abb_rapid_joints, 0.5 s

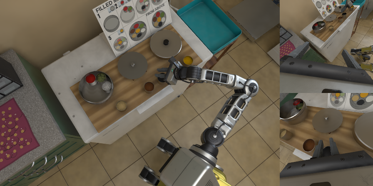R joints 80 99 -60 124 -92 60 20, 429 -381 944, 73 13 -67, 17 -98 -1, 22. L joints 84 69 -22 107 -56 91 -35, 352 246 1137, 43 -74 -52, -88 -20 -43, 110. Torso joints 233. Base. Camera 299 -8 1888, 15 -23 -96, -84 -54 0
T_ROB_R: MoveAbsJ [80.4,99.0,-60.2,124.2,-91.7,59.9,19.6], vmax, fine, tool0;
T_ROB_R: g_MoveTo 21.6;
T_ROB_L: MoveAbsJ [84.1,69.4,-21.6,107.2,-56.4,91.1,-34.6], vmax, fine, tool0;
T_ROB_L: g_MoveTo 110.0;
Set_torso [233.0];
Set_base [0.0,0.0,0.0];

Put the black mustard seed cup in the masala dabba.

T_ROB_R: MoveAbsJ [84.8,105.4,-65.5,124.6,-87.2,58.4,13.0], vmax, fine, tool0;
T_ROB_L: MoveAbsJ [83.9,69.5,-21.5,107.4,-56.4,91.0,-34.7], vmax, fine, tool0;
Set_torso [233.9];
Set_base [-0.1,0.0,0.0];
